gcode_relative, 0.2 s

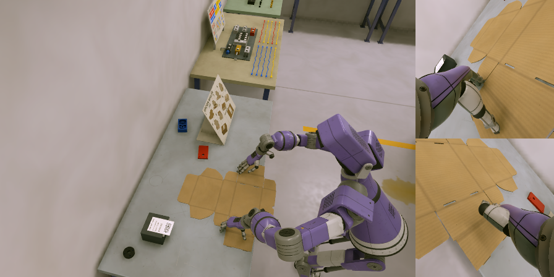R 539 -156 801, -26 -19 -95, 78 54 -32, 44, tips 55 92 68, 27 145 96, 7 156 99, -18 145 98. L 501 290 798, -6 18 -98, -99 8 7, 96, tips 15 12 123, 21 -104 125, 4 -105 126, -12 -107 122. Base. Camera 327 1020 2202, 30 -64 -71, -90 -44 2

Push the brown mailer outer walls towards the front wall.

T1 G91 G1 X-4.2 Y-0.7 Z3.1 A0.6 B-1.4 C-0.5 S26.3
T1 M100 (middle) -2.5 -2.9 2.8
T2 G91 G1 X-5.3 Y-1.4 Z2.3 A0.1 B-0.9 C0.1 S96.0
T2 M100 (index) 0.0 -1.9 -0.9
